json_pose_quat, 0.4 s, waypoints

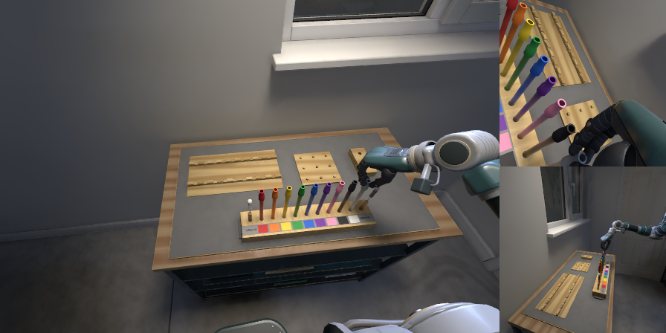R 402 -393 214, -1 -7 -100, 83 55 -5, 3, tips 15 37 124, 24 55 125, 5 56 125, -10 41 57, -22 41 52. Base. Head -10 52. Camera 125 -19 717, 61 -10 -79, -17 -98 0
{"arm": {"position": [0.402, -0.393, 0.214], "rotation": [0.015, 0.474, 0.880, -0.034], "gripper": 0.003, "thumb": [0.015, 0.037, 0.124], "index": [0.024, 0.055, 0.125], "middle": [0.005, 0.056, 0.125], "ring": [-0.010, 0.041, 0.057], "little": [-0.022, 0.041, 0.052]}, "base": [0.000, 0.000, 0.000], "head": [-0.176, 0.908]}

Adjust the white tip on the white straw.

{"arm": {"position": [0.402, -0.393, 0.212], "rotation": [0.022, 0.441, 0.897, -0.037], "gripper": 0.000, "thumb": [0.017, 0.049, 0.120], "index": [0.023, 0.049, 0.123], "middle": [0.006, 0.050, 0.123], "ring": [-0.011, 0.042, 0.057], "little": [-0.021, 0.041, 0.052]}}
